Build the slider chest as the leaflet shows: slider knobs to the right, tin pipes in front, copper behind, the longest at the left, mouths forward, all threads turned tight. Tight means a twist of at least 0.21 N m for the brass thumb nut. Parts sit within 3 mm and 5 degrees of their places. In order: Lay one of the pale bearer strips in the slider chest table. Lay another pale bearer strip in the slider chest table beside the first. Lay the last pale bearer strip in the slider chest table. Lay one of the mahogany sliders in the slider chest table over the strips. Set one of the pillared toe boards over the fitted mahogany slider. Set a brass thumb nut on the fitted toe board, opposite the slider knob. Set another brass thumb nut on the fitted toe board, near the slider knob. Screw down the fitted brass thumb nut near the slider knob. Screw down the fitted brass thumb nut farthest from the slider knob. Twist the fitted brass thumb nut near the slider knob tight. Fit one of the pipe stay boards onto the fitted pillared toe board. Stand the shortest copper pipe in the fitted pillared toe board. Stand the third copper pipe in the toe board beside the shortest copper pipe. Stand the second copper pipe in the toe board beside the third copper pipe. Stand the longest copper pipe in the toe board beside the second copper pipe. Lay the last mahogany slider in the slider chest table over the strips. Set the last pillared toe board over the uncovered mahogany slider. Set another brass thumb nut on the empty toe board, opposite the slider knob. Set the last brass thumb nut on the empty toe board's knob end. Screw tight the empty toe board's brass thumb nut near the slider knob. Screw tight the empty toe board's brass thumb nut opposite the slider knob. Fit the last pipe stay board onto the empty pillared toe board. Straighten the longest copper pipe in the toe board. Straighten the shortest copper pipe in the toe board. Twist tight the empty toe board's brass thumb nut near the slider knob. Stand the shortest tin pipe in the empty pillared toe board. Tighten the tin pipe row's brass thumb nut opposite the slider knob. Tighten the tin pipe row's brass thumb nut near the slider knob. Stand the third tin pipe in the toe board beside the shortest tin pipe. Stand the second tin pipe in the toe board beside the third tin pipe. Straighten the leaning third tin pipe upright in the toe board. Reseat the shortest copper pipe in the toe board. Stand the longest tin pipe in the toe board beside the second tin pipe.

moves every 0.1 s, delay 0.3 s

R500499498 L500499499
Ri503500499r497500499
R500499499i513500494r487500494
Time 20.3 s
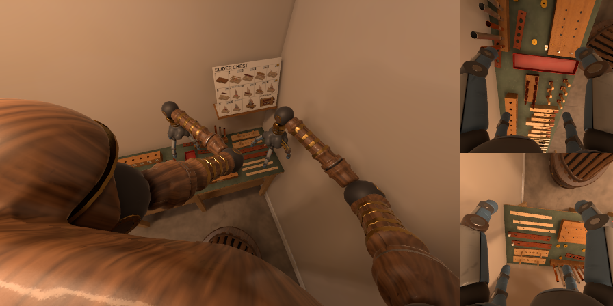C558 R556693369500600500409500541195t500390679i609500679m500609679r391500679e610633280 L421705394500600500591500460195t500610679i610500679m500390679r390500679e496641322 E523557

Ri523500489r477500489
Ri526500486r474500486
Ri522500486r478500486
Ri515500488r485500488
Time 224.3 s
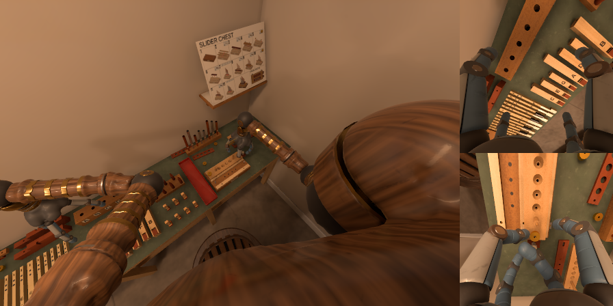C557 R511709386493600500509500600000t500468679i559500684m500474637r442500684e588655311 L320685283500600500591500541195t500610679i610500679m500390679r390500679e420635297 E475556

Rt500522490i494500497m500500494r505500497
Rt500523488i496500498m500500494
Rt500521489m500500494
Rt500520488m500499492
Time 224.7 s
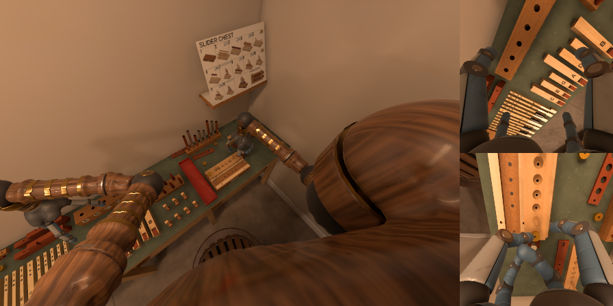C557 R511709386493600500509500600000t500478679i552500681m500473631r449500681e588655311 L320685283500600500591500541195t500610679i610500679m500390679r390500679e420635297 E475556

Rt500520487m500498491
Rt500518486m500498490
Rt500514489
hold
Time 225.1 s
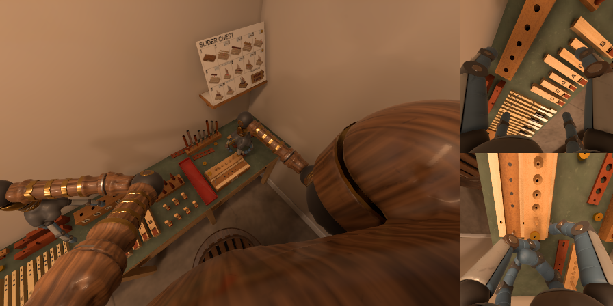C557 R511709386493600500509500600000t500500669i548500679m500476623r453500679e588655311 L320685283500600500591500541195t500610679i610500679m500390679r390500679e420635297 E475556

hold
R481499506502495500500
R461500514504489500500
R452504514505487500500t500509492
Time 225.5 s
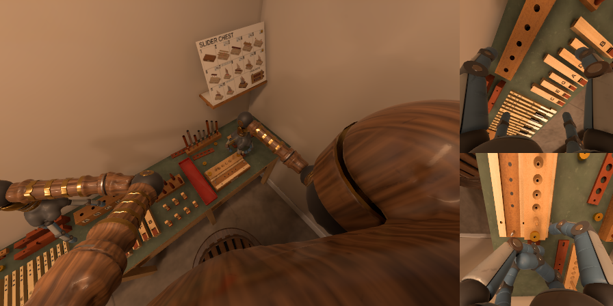C557 R511709386493600500509500600000t500510662i548500679m500477616r453500679e588655311 L320685283500600500591500541195t500610679i610500679m500390679r390500679e420635297 E475556

R452508511506487500500e476491527
R452512507506487501500e475492524
R452513506506487501500e473493521
R452514505506487500500e470493520
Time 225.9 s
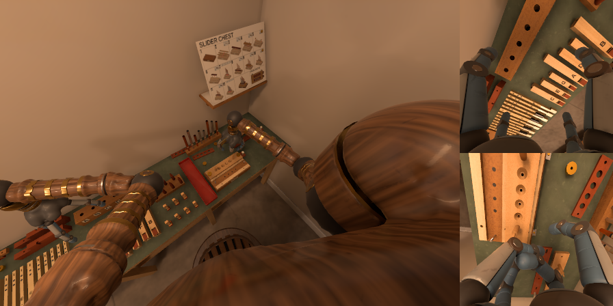C557 R495711392493600504494496600000t500510662i548500679m500477616r453500679e581652320 L320685283500600500591500541195t500610679i610500679m500390679r390500679e420635296 E475556

R452514506506487500500e468492520
R452515506506487500500e466492519
R452515506506488500500e464491517
R452514506507488500500e462490516
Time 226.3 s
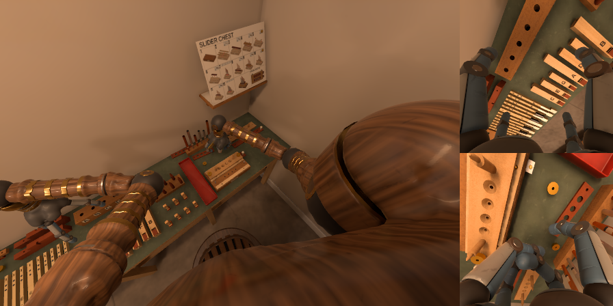C557 R474717395492599510475488596000t500511662i548500679m500477616r453500679e569649330 L320685283500600500591500541195t500610679i610500679m500390679r390500679e420635297 E475556

R455513505506488500500
R472508502504492500500
hold
hold
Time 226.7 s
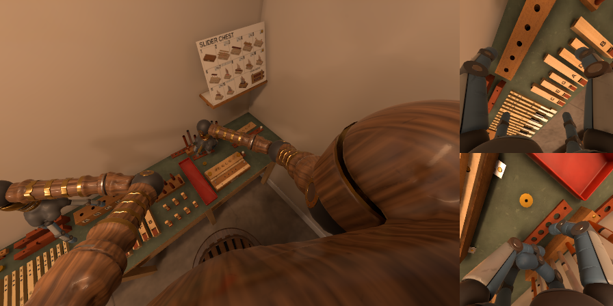C557 R453724398491598516457482589000t500511662i548500679m500477616r453500679e554644338 L320685283500600500591500541195t500610679i610500679m500390679r390500679e421635296 E475556

hold
hold
hold
hold
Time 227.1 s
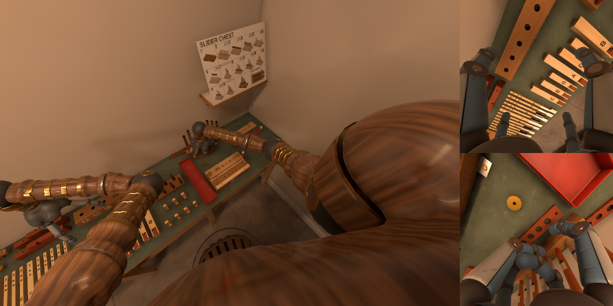C557 R449725399491598518453480586000t500511661i548500679m500477616r453500679e548643340 L320685283500600500591500541195t500610679i610500679m500390679r390500679e421635296 E475556

R500499499
R500499499
hold
hold
hold
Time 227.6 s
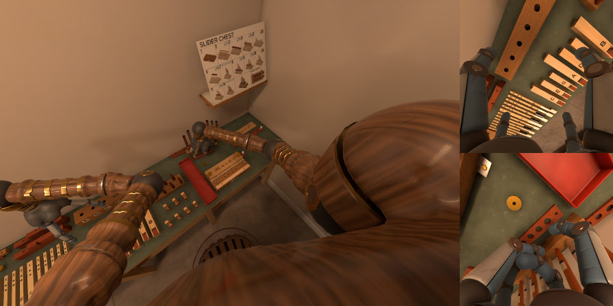C557 R449726399490598518453479586000t500511661i548500679m500477616r453500679e549643340 L320685283500600500591500541195t500610679i610500679m500390679r390500679e421635296 E475556

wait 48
R500506499
R500512499
R500513499
R501511500
R501510500
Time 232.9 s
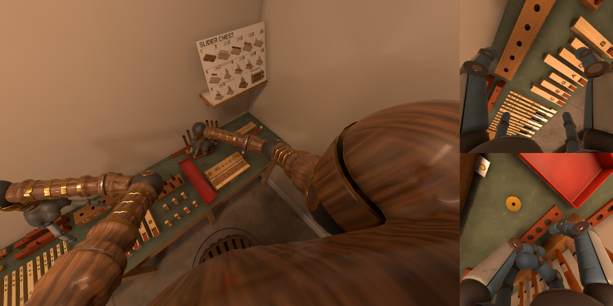C557 R448728399490598518453480586000t500511661i548500679m500477616r453500679e548644340 L320685283500600500591500541195t500610679i610500679m500390679r390500679e421635296 E475556

R501508499
R500504499
hold
R501499499
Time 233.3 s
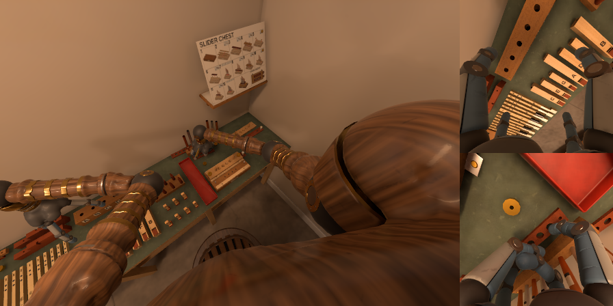C557 R448733399490598518453480586000t500511661i548500679m500477616r453500679e547645339 L320685283500600500591500541195t500610679i610500679m500390679r390500679e421635296 E475556

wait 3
Ri490500500r509500501
hold
Ri490500500r510500500
Ri493500500r507500499
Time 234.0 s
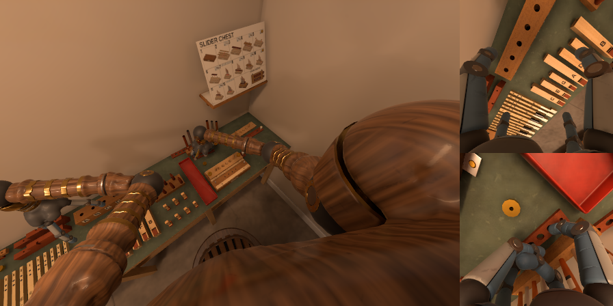C557 R448734399490598518453479586000t500511661i548500679m500477616r453500679e546645338 L320685283500600500591500541195t500610679i610500679m500390679r390500679e421635296 E475556

Ri496500500
Ri495500499r505500499
Ri493500498r508500498
Ri491500497r511500497
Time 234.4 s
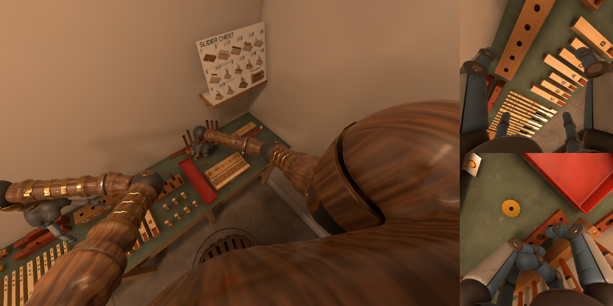C557 R448734399490598518453479586000t500512660i538500680m500477616r462500680e546645338 L320685283500600500591500541195t500610679i610500679m500390679r390500679e421635296 E475556

Rt500505493i489500496r514499496
Rt500506493i486500494r516499494
Rt500505493i484500493r517499493
hold
hold
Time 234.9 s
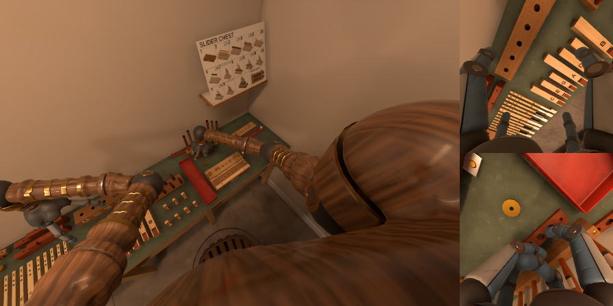C557 R448733399490598518453479586000t500515657i538500680m500477615r463500680e546645338 L320685283500600500591500541195t500610679i610500679m500390679r390500679e421635297 E475556

R501495499
R501490499
R504482498500499501500e507495505
R509475495e514495504
R519471487500498500500e524499499
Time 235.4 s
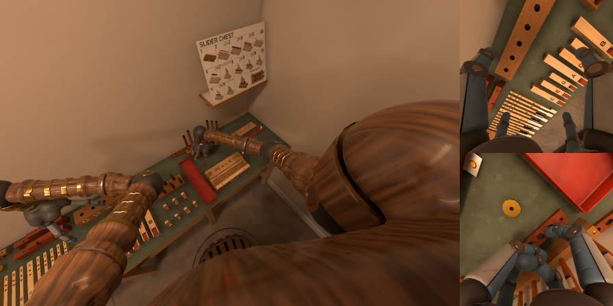C557 R448733399490598518453479586000t500516654i538500680m500476614r463500680e546645338 L320685283500600500591500541195t500610679i610500679m500390679r390500679e421635296 E475556

R528471479500497500500e532504493
R534472475500496500500e536505489
R535472474499496499500e536504488
R534473473499496499500e533502488
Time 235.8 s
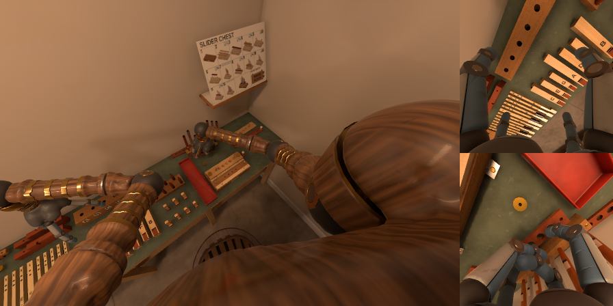C557 R453723396489598518452479585000t500516654i538500680m500476613r463500680e554645338 L320685283500600500591500541195t500610679i610500679m500390679r390500679e421635296 E475556

R534473473499497499500e533500488
R534473474499497499500e532498488
R535474473499496499500e532498487
R536478472499496499500e532498485
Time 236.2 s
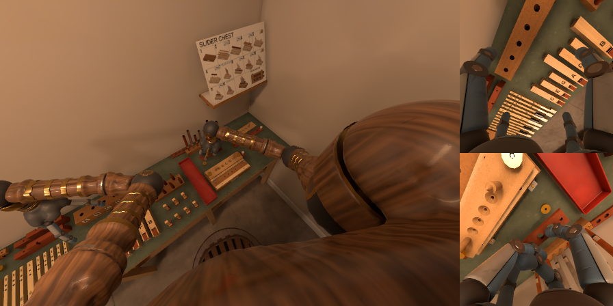C557 R466711385488598518447478582000t500516654i538500680m500476614r463500680e571647332 L320685283500600500591500541195t500610679i610500679m500390679r390500679e420635297 E475556

R534485472499497499500e531498483
R523498480e520499486
R512509489499499499500
R505509495
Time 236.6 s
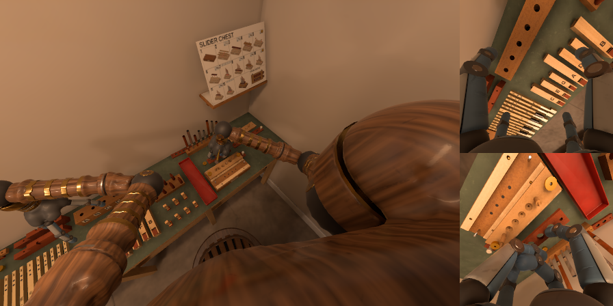C557 R481700374487598518443478579000t500516654i538500680m500476613r463500680e587647324 L320685283500600500591500541195t500610679i610500679m500390679r390500679e420635297 E475556

hold
hold
hold
R500501499500500499500
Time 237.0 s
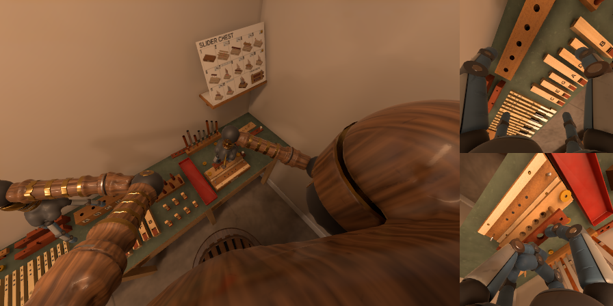C557 R488702368487598517441478578000t500516654i538500680m500476614r463499680e593647319 L319685284500600500591500541195t500610679i610500679m500390679r390500679e420635297 E475556

R499503499
R499506499
R500507499
R501509499
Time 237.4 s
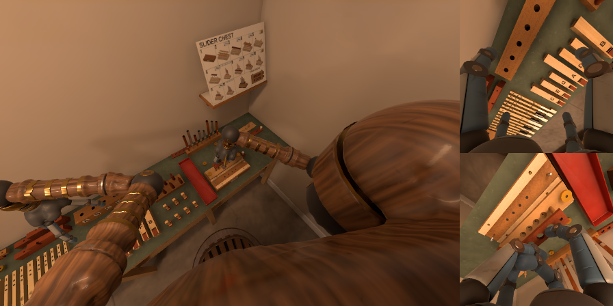C557 R488702368488598517441479578000t500516654i538500680m500476613r463499680e593647319 L320685283500600500591500541195t500610679i610500679m500390679r390500679e420635297 E475556

R501510498
R500507498
hold
hold
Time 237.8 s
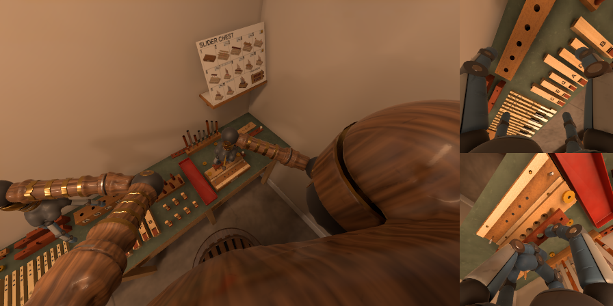C557 R488706368488598517441480578000t500516654i538500680m500476614r463500680e593648318 L320685283500600500591500541195t500610679i610500679m500390679r390500679e420635297 E475556

hold
Rt500503498i510500500r490500500
Rt500503499i509500499r491500499
Rt500503499i508500498r492500498
Rt500503499i507500500r492500500
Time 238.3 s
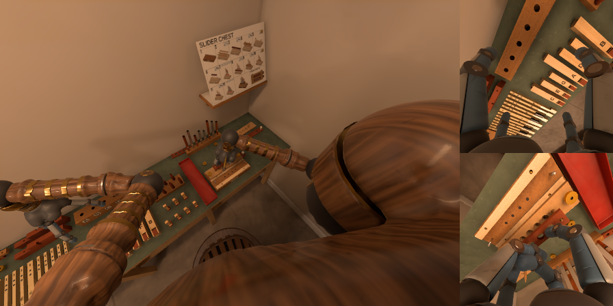C557 R488708368488598517441480578000t500516654i538500680m500476613r463500680e593648317 L320685283500600500591500541195t500610679i610500679m500390679r390500679e420635297 E475556

Ri503500500r497500500
Rt500505495i501500501
Rt500505494
hold
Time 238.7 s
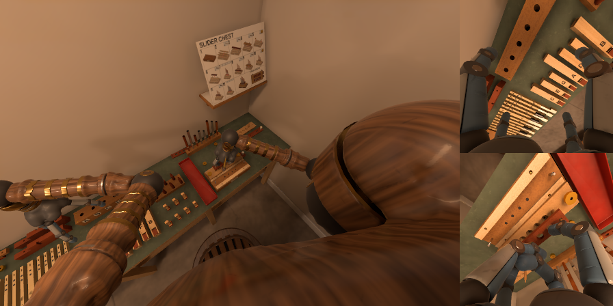C557 R488707368488598517441480578000t500515657i547500679m500476614r453500679e593648317 L320685283500600500591500541195t500610679i610500679m500390679r390500679e420635297 E475556

hold
hold
R500493499t500503498
R501485499
R503477496t500503499
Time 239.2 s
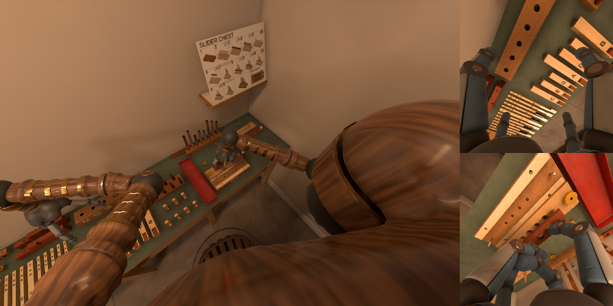C557 R488707368488598517441480578000t500516655i547500679m500476613r453500679e593648317 L320685283500600500591500541195t500610679i610500679m500390679r390500679e420635297 E475556

R504474494
R503483495t500505495
R501494498t500505494
hold
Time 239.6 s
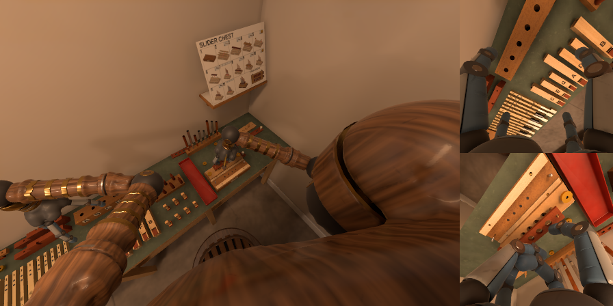C557 R489700367488598517441479578000t500515657i547500679m500477613r453500679e593647318 L320685283500600500591500541195t500610679i610500679m500390679r390500679e420635297 E475556

hold
Rt500503498i501500500m500498502
Rt500490508i509500502m500505515r491500502
Rt500451528i529500505m500540557r474500504
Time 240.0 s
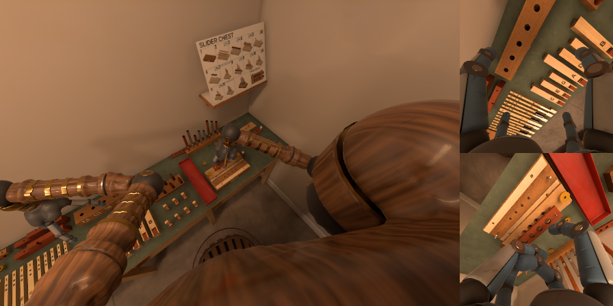C557 R489697367488598517441480578000t500516655i547500679m500476613r453500679e594647319 L320685283500600500591500541195t500610679i610500679m500390679r390500679e420635297 E475556

Rt500405530i543500503m500591572r451500503
Rt500395515i551500498m500616555r449500498
Rt500429500i538500495m500601517r463500496
Rm500558496r481500495
Rt500485494m500528493
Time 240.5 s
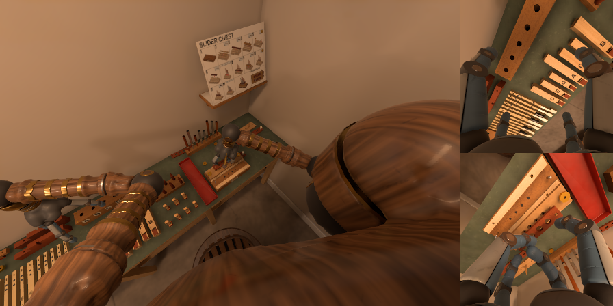C557 R489698367488598517441480578016t500470683i572500684m500506663r429500684e594647319 L320685283500600500591500541195t500610679i610500679m500390679r390500679e420635297 E475556

Rt500491496m500511496
hold
hold
R490493508500496499500t500502500i499500500m500499500r502500500
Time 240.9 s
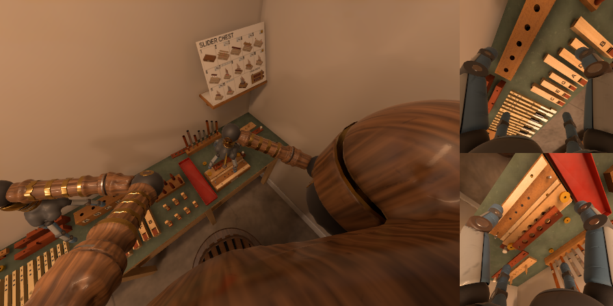C557 R489698367488598517441480578187t500398682i609500679m500605681r392500679e594647319 L320685283500600500591500541195t500610679i610500679m500390679r390500679e420635297 E475556

R479488518500492497500t500513500i493500500m500493500r508500500e478487533
R474486522500490497500i489500500m500488500r512500500e475482539
R474486522500489498500t500510500i490500500m500489500r512500500
R476485522500489498500t500505500i490500499m500489500r511500500
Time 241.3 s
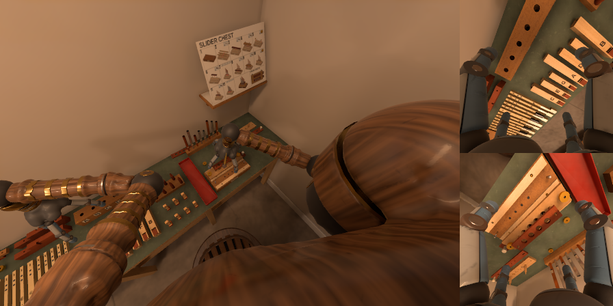C557 R487696368488598516439480577195t500392679i609500679m500609679r391500679e592646322 L319685284500600500591500541195t500610679i610500679m500390679r390500679e420635297 E475556

R476485521500490498500t500504500i490500499m500489500r512500500
R476486521501490498500t500504500i490500500m500489500r512500500
R476487521501489499500t500505500i489500500m500489500r512500500
R476486521500489499500t500506500i488500500m500489500r512500500
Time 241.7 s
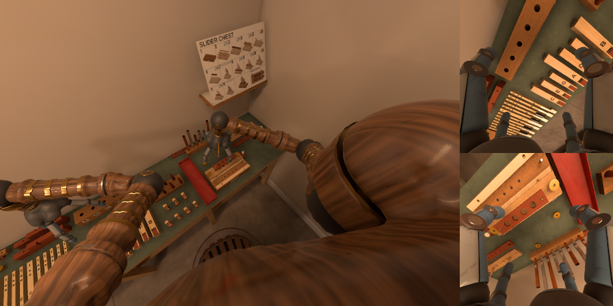C557 R477690378491599514426484566170t500406679i596500679m500596679r405500679e582638337 L320685283500600500591500541195t500610679i610500679m500390679r390500679e421635296 E475556

R476485521500490499500t500507500i489500500m500489500r512500500e474476524
R476485522500490499500t500508500i488500500m500489500r512500500
R477484522501490499500t500509500i488500500m500489500r512500500
R477484521501490499500t500509500i488500500m500488500r512500500
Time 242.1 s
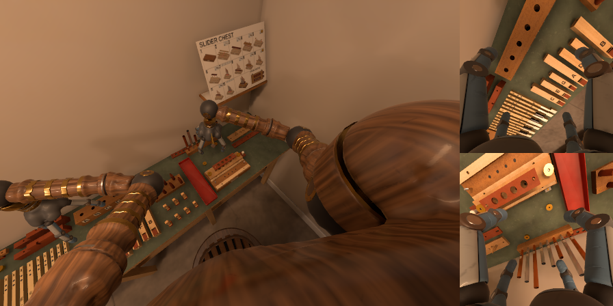C557 R466685388492599512416487553151t500412679i583500679m500582679r420500679e571629348 L320685283500600500591500541195t500610679i610500679m500390679r390500679e420635296 E475556

R476485521500490499500t500509500i488500500m500488500r512500500
R475489521500490498500t500509500i488500500m500488500r512500500
R474492520500489498500t500510500i488500500m500488500r512500500
R474496519500489499500t500511500i488500500m500487500r512500500e466481510
